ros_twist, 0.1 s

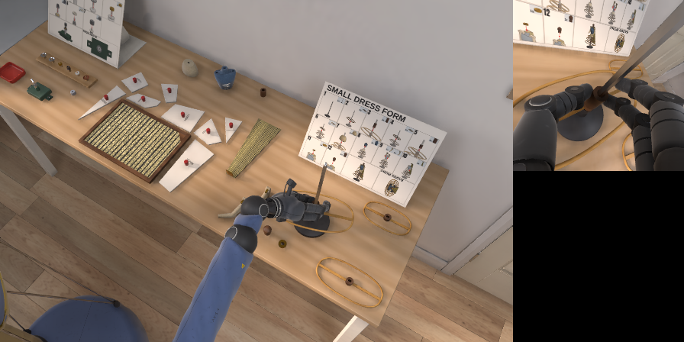R 978 -207 890, 81 -7 -58, 16 -93 34, 22, tips 0 -20 177, 15 33 178, -15 16 178. Base. Camera 487 -630 2087, 28 44 -85, 84 -54 0

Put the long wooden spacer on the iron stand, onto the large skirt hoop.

twist: {linear: {x: 0.000, y: 0.000, z: 0.000}, angular: {x: 0.00, y: 0.00, z: 0.00}}
gripper: {position: 0.021}
thumb: {thumb_x: 0.000, thumb_y: -0.015, thumb_z: 0.000}
index: {index_x: 0.000, index_y: 0.000, index_z: 0.000}
middle: {middle_x: 0.000, middle_y: 0.013, middle_z: 0.001}
cmd_vel: {linear: {x: 0.000, y: 0.000}, angular: {z: 0.00}}
